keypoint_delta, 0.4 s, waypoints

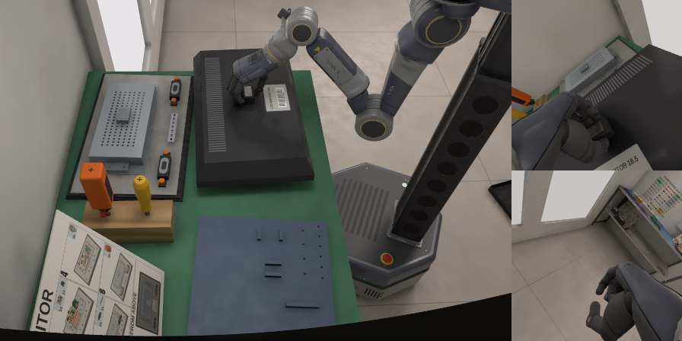R 281 858 1754, 0 100 0, -42 0 91, 4, tips 18 33 106, 18 61 108, 7 43 74, -10 40 66, -22 39 60. L 15 804 875, 0 100 0, 100 0 6, 27, tips 16 -26 124, 21 -68 126, 4 -68 126, -13 -67 122, -28 -65 109. Base. Camera 935, 3 79 61, 100 -4 0

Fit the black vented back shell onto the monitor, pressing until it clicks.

R500500500 L393467492486499496514499499t500482495i500510498m500505498r500502499l500500500 B500500500
